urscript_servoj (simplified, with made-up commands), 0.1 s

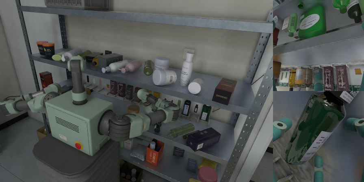R joints 82 29 -88 97 117 -140 10, 547 -220 1012, 17 -44 -88, -28 84 -47, 96, tips 0 -56 146, 48 28 146, -48 28 147. L joints -47 66 50 139 102 -83 -34, 326 395 1026, 46 -25 -85, 2 96 -27, 142, tips 0 82 147, 71 -41 147, -71 -41 147. Torso joints 451. Base. Camera -475 -539 1766, 81 39 -44, 46 -89 5
right: servoj([1.4315, 0.5009, -1.5352, 1.6918, 2.0407, -2.4459, 0.1798])
right: rq_move(84)
right: set_thumb([0.000, -0.056, 0.146])
right: set_index([0.048, 0.028, 0.146])
right: set_middle([-0.048, 0.028, 0.147])
left: servoj([-0.8234, 1.1555, 0.8730, 2.4203, 1.7879, -1.4545, -0.5868])
left: rq_move(0)
left: set_thumb([0.000, 0.082, 0.147])
left: set_index([0.071, -0.041, 0.147])
left: set_middle([-0.071, -0.041, 0.147])
set_torso([0.451])
set_base([0.000, 0.000, 0.0000])

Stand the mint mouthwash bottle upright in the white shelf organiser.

right: servoj([1.4090, 0.5090, -1.5449, 1.6805, 2.0305, -2.4341, 0.1871])
right: rq_move(82)
